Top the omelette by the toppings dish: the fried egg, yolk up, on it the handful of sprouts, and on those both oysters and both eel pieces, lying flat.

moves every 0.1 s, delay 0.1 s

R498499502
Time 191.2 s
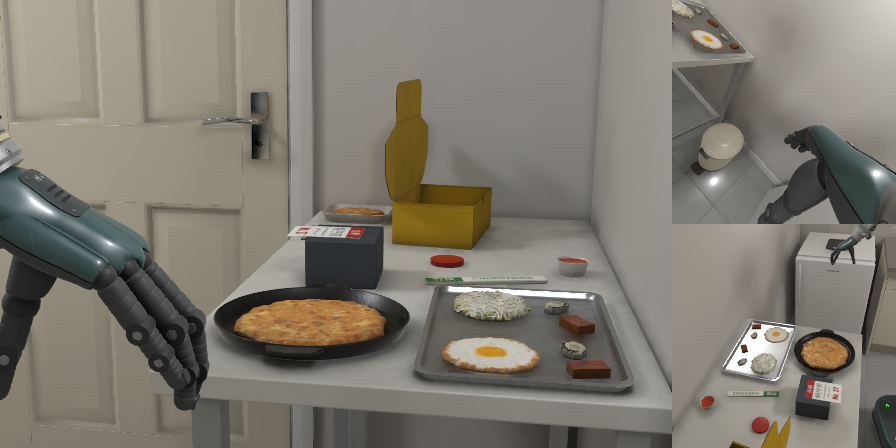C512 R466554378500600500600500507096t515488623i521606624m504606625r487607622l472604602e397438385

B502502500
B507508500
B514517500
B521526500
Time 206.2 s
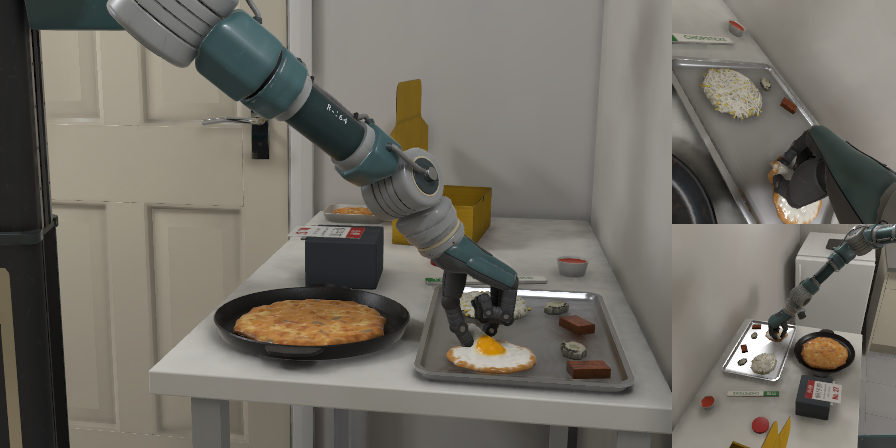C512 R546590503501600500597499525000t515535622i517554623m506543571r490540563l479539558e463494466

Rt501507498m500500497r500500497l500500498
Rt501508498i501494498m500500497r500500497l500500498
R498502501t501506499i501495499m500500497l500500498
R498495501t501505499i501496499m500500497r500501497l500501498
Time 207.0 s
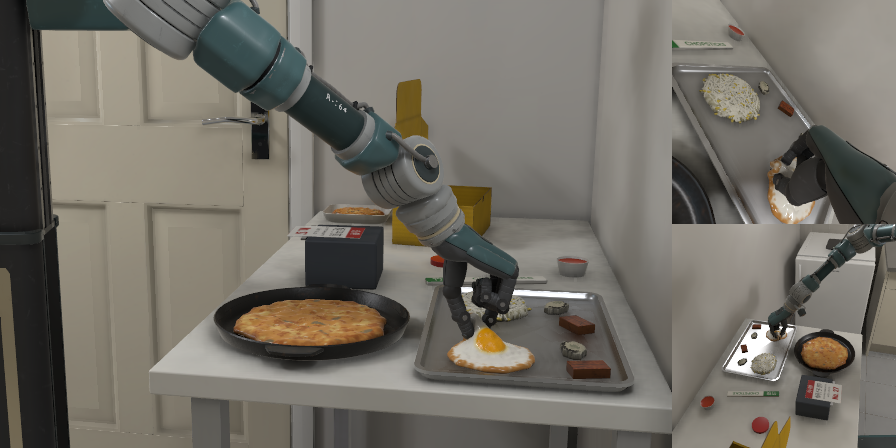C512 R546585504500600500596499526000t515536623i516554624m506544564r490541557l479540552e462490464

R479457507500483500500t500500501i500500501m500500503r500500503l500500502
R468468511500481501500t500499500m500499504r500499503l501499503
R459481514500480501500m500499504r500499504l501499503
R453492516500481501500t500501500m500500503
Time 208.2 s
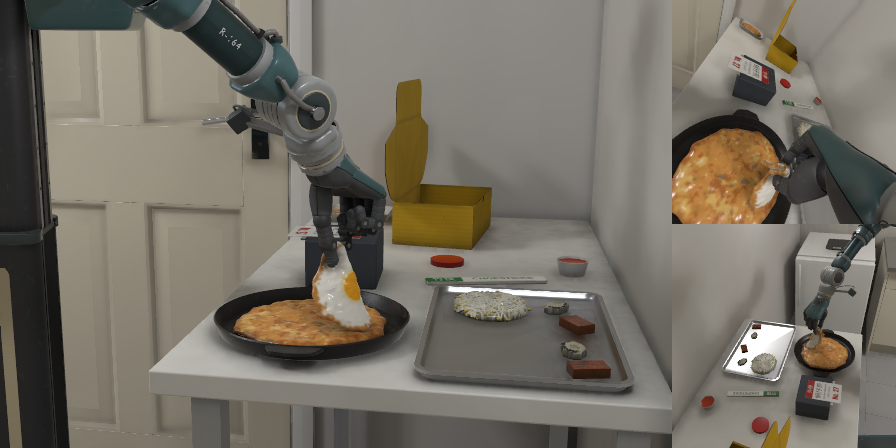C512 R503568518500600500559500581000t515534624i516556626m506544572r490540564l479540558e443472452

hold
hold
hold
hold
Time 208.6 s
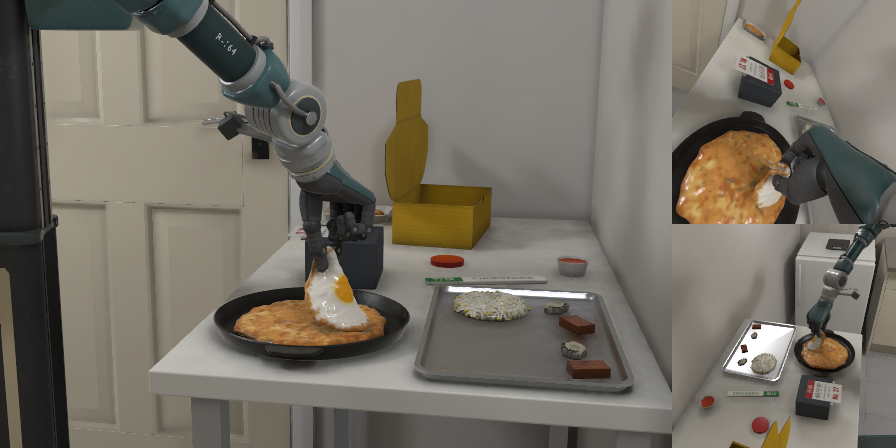C512 R501570519499600500559500581000t515534624i516556626m506544573r490540565l478540559e443472453

R497501502
R493506505
R488513508
R484520511
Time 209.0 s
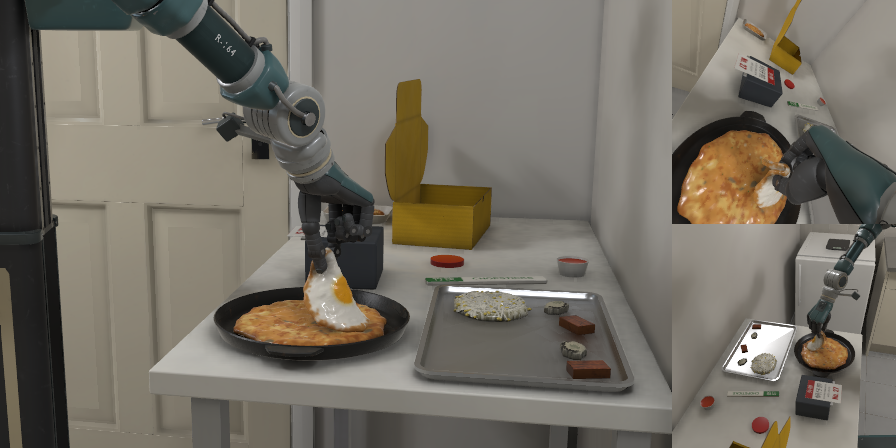C512 R500571520499600500559500581000t515534624i516556626m506544573r490540565l478540559e443473453

R482524513
R480526514
R481525513
R484522512
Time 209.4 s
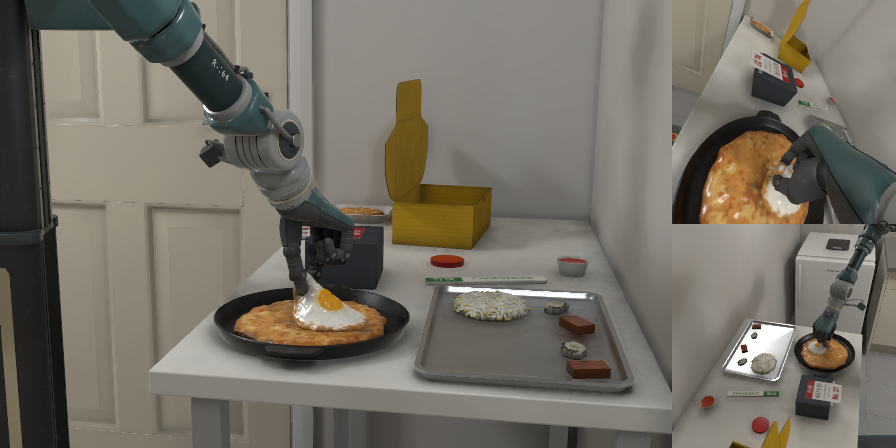C512 R493580524499600500559500581000t515534624i516556626m506544573r490540565l478540559e444479454

R488517509
R493509505
hold
hold
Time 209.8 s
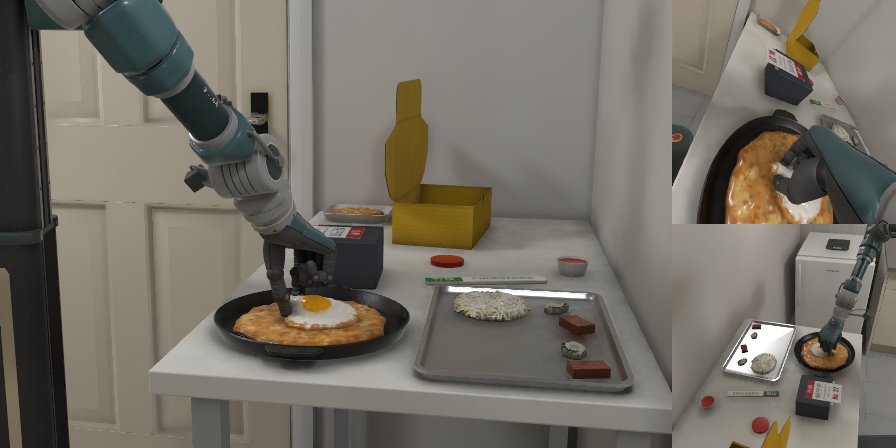C512 R489588528499600500559500581000t514535624i516556626m506544573r490540565l478540559e444485455

hold
Rt501500500i499500500
Rt500495501i499506501
Rt501485501i499517501m500500501r500500501l501499501
Rt500480500i499523500
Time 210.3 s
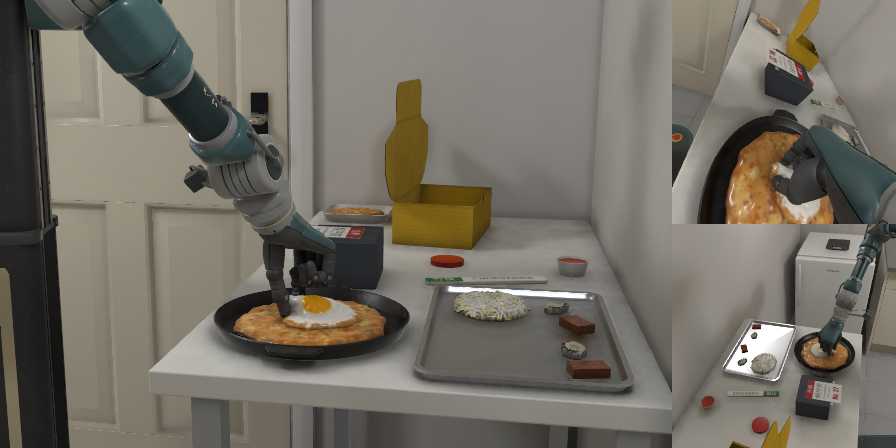C512 R489588528499600500559500581004t514532625i516558626m506544573r490540565l478540559e444485455

Rt501482499i500521499m500500501
Rt500487499i499516498
R499500502t500494499i499511498
Rt500499500i500507499
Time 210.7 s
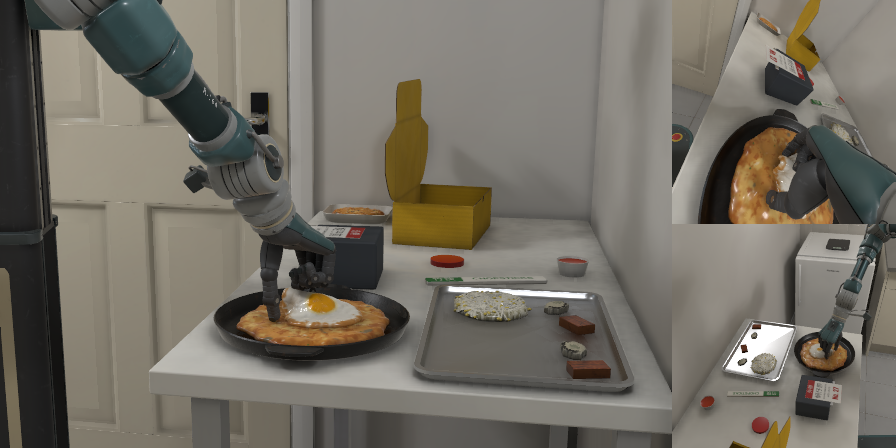C512 R489588527499600500559500581036t515512624i515581625m506544574r490540566l479539560e444485455

R499499501t500502500
R499494501i500502500
R499488501t500497500i500505500
R500481501t500491500i500507500
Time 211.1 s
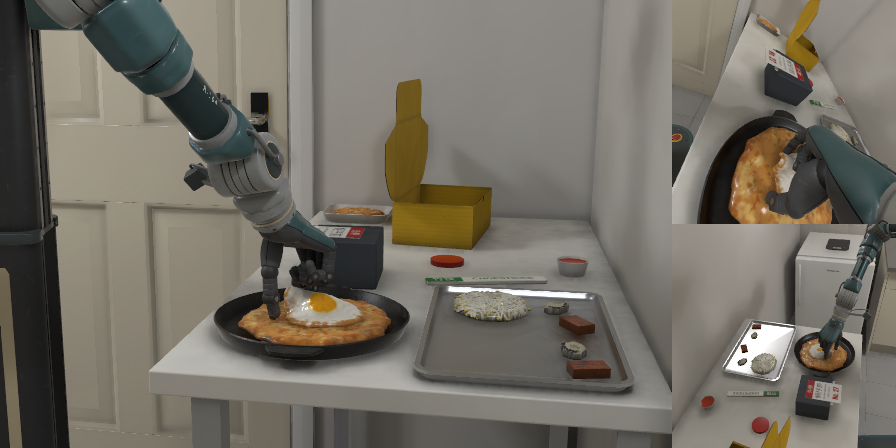C512 R489586528499600500559500581037t515513624i515586624m506544574r490540566l479539560e444485455

R504476502500502500500t500485500i500510501
R518475505499508499500t500483500i500511501
R533479508499514499500t500483499i500510500e509500502
R545488510500519500500i500508498
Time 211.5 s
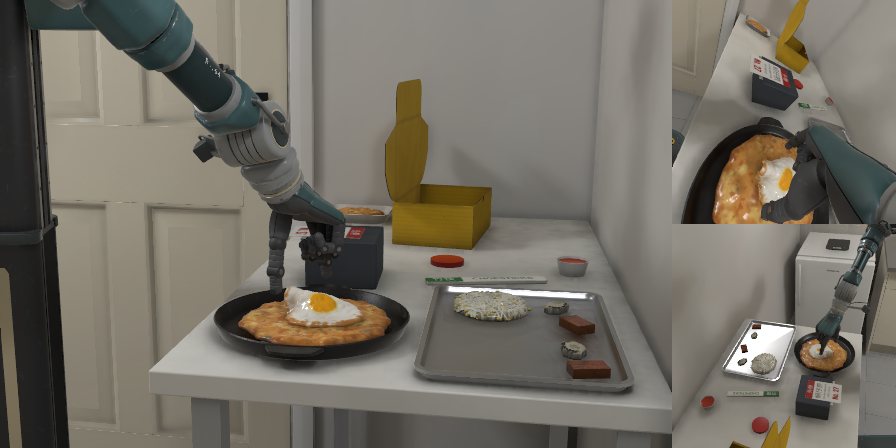C512 R494577528500600500565500576061t515496624i515600625m506544574r490540566l479539560e443480454

R551495511500522500500
R552500512500524500500
R552500512499525499500
R552500511499525499500
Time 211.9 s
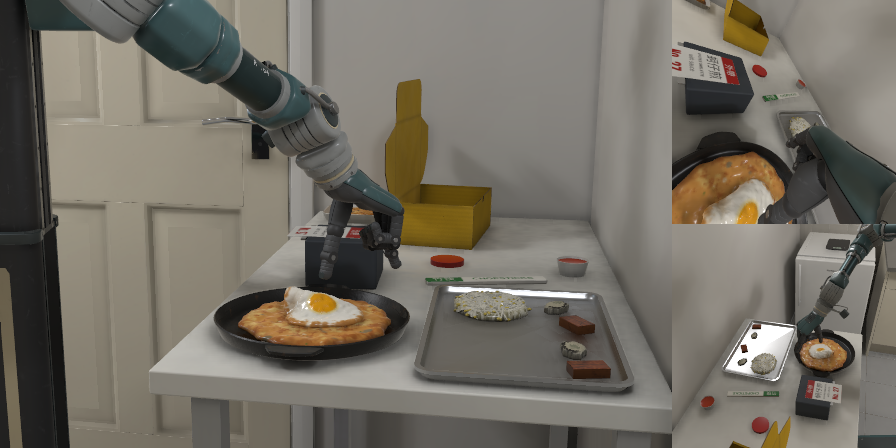C512 R515575533499600500585501552070t515488623i515601625m506544574r490540566l479539560e451488458

R552500511499524499500
R553500511499524499500
R552500512499523499500e529523531
R548499511500518499500e528517530
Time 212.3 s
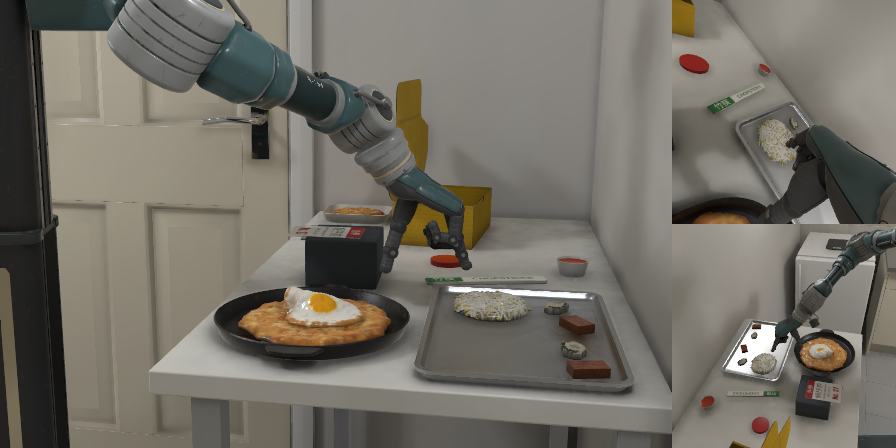C512 R537575537499600500598501519070t515488623i515601625m506544574r490540566l479539560e462500469

R541499509500513499500e524511526
R530499506
R520499505499502499500
R509500503
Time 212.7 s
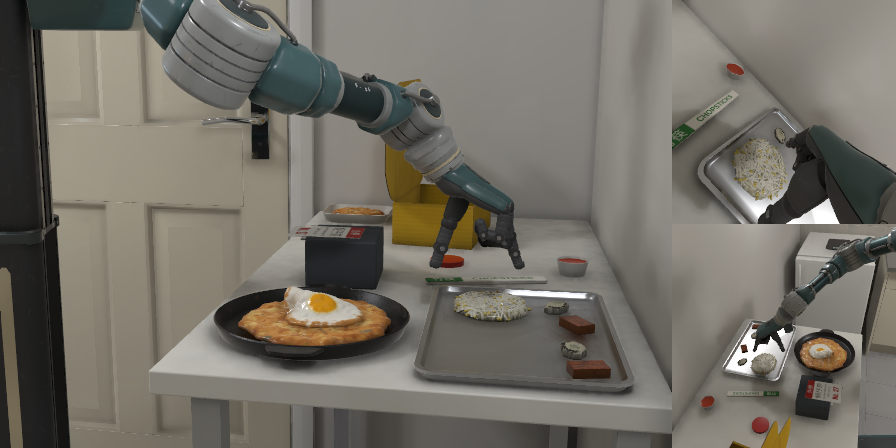C512 R553575540499600500600501504070t515488623i515601625m506544574r490540566l479539560e472505479

hold
R499499500
hold
hold
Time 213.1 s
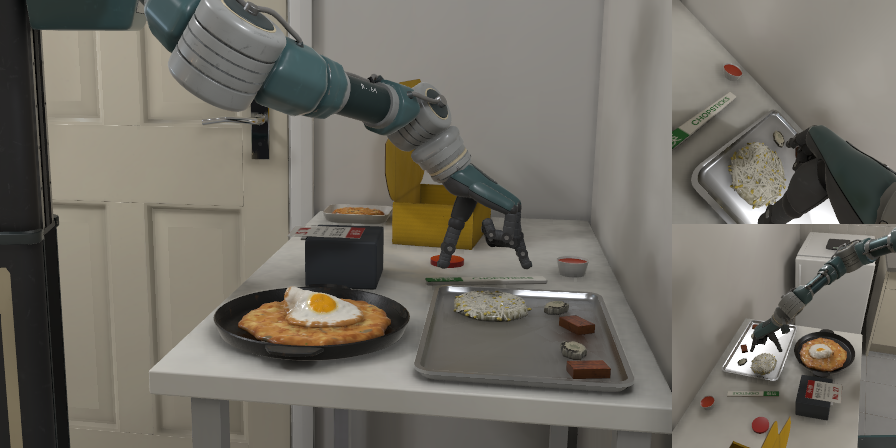C512 R554575540500600500600500504070t515488623i515601625m506544574r490540566l479539560e473506481

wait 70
R501507504500501500500
R503516508500502499500
R503525510500504499500
R502529509500504500500
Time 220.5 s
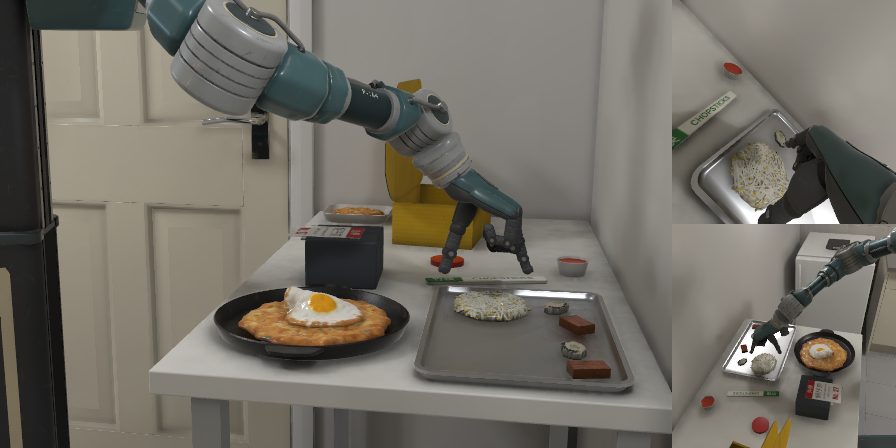C512 R555578541500600500600500502070t515488623i515601625m506544574r490540566l479539560e474508483

R501527506500503500500
R500519503
R499510501
hold
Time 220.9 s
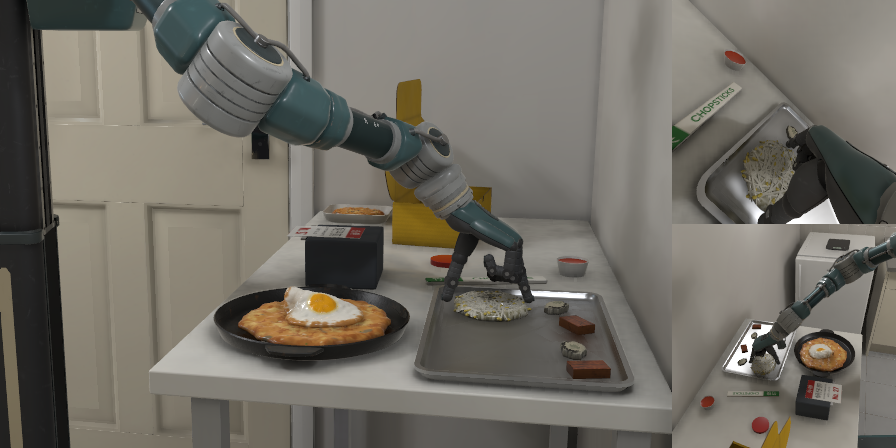C512 R556589544500600500600500498070t515488623i515601625m506544574r490540566l479539560e474513489

Ri500505498
Rt500507501i500498500
Rt500513501i500492500
Rt500516501i500489500
Rt500514501
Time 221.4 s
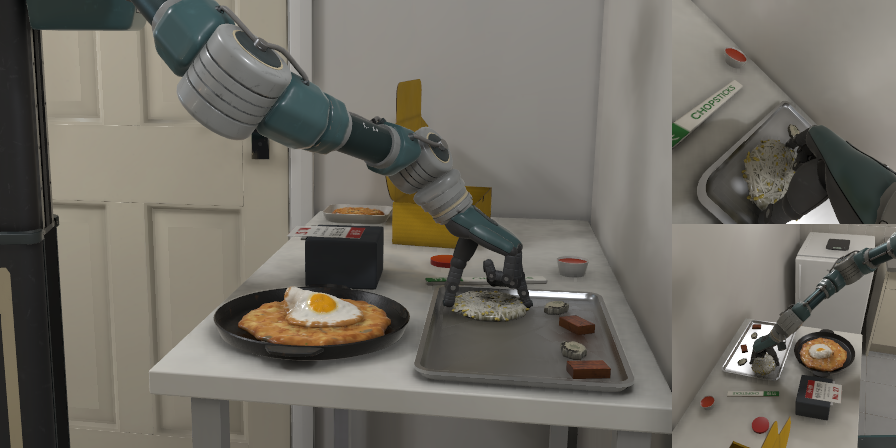C512 R556590543501600500600499498063t515493624i515599626m506544574r490540566l479539560e474514490

Rt500505501i500498501
R499499500t500508501i500493502m500500498r500500498l500501498
Rt500509501i500491502m500500497r500500497l500500498
Rm500500497l500500497
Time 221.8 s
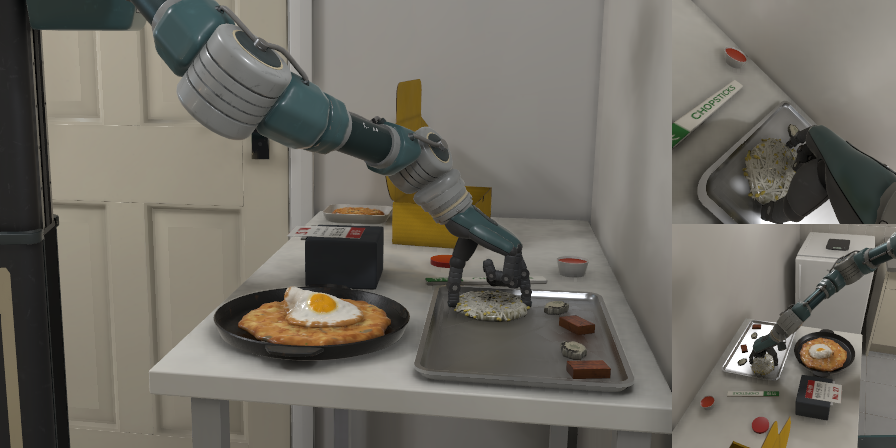C512 R556590543500600500600500498058t515498624i515598625m506544574r490540566l479539559e474514490

Rm500500497r500500497l500500498
R499501501m500500497l500501498
R499502501r500501498
R499502501l500501499
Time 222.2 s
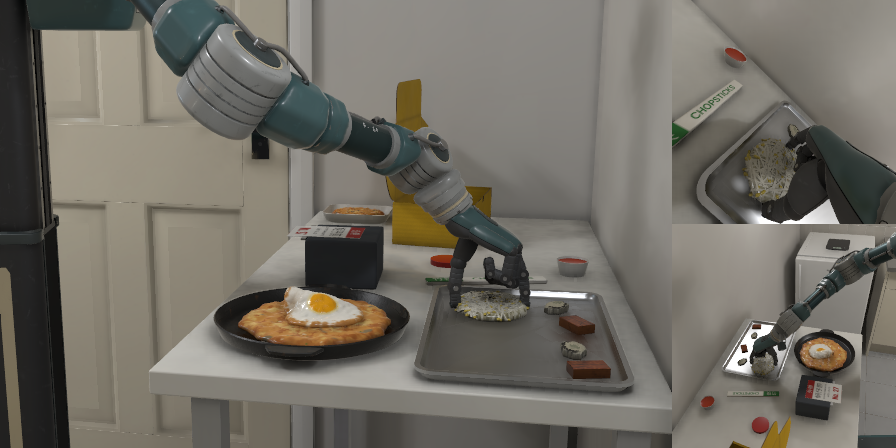C512 R556590543501600500600499498055t515500624i515596625m506544569r490540562l479540556e474514490

R499502501
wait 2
R499503500t501512500i501489501
Rt501517500i501483501m500500498r500501498l500500498
Rt501519500i501482501m500500497r500500497
R498503501m500500497r500500497l501501498
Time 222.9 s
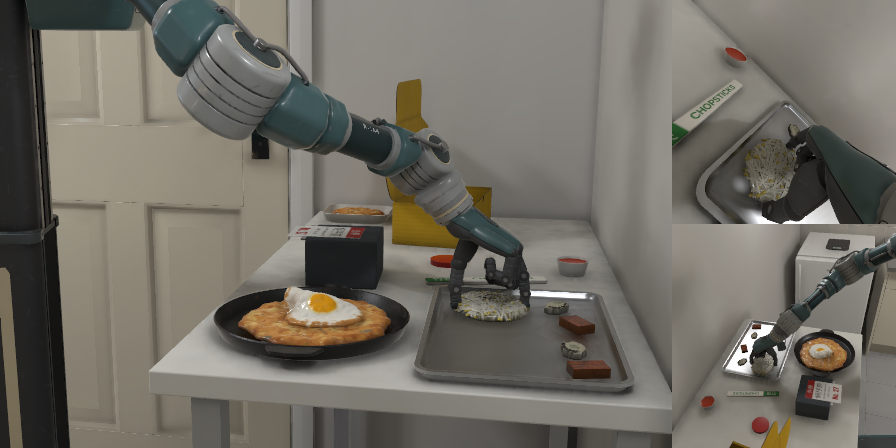C512 R557590543501600500600499498053t515501624i515594625m506544568r490541561l478540555e474514490

Rm500500497r500501497l501501498
Rm500501498
Rt501516500m500501498l500501498
Rr499501499
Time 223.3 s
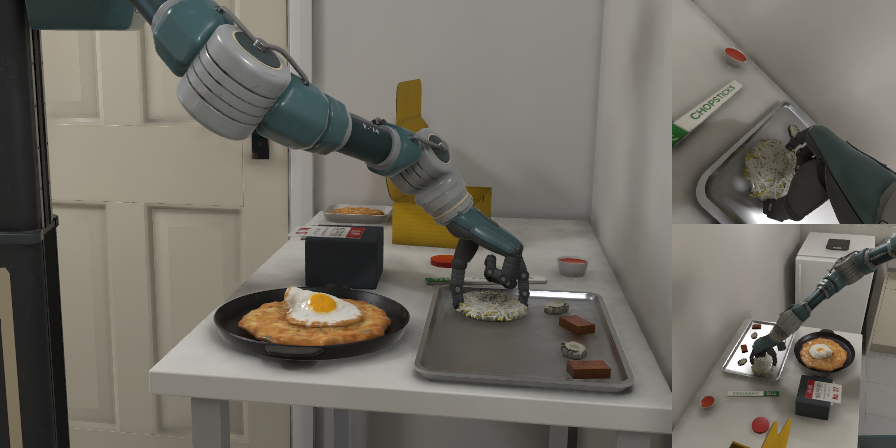C512 R557590543501600500600499498050t515504624i515592626m506545564r490543557l479542552e474514490

hold
Ri501485500
hold
Rt501516500
Ri501485500
Rt501517499
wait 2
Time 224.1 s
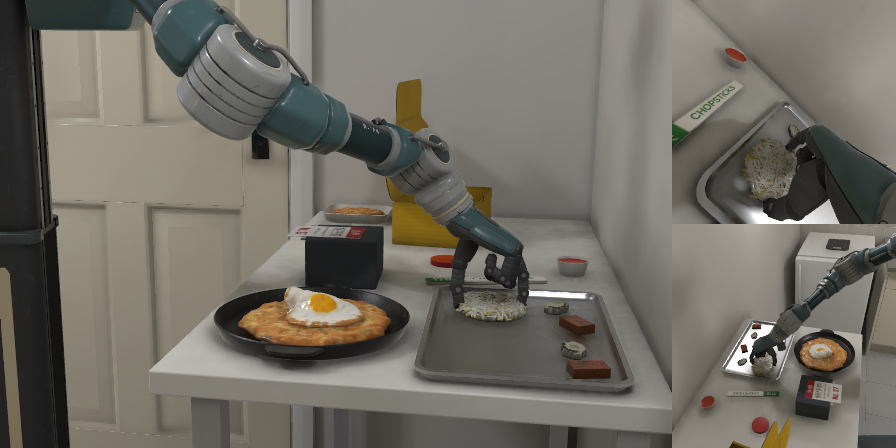C512 R557590543501600500600499498048t515504624i515590625m506545563r490543556l478542551e474514490

Rt501517500i501485500
Ri501484500
Rt501515499i501485499
Rt501511499i501490499
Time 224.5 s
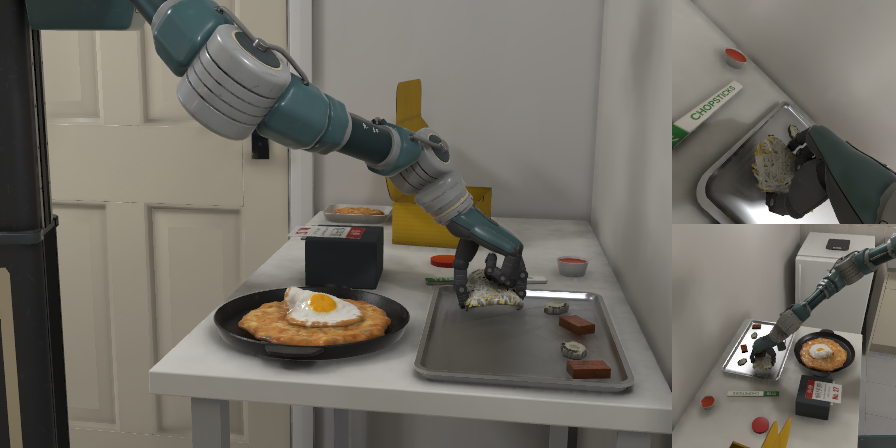C512 R557590544501600500600499498037t515512624i515583626m506545563r490543556l478542551e474514490

Rt500508499i500493499
Ri500495500m500500501l500499501
Rt500504500i500496500m500500503r500499502l500499502
Rt500503500i500498500m500499504r500499503l501499503
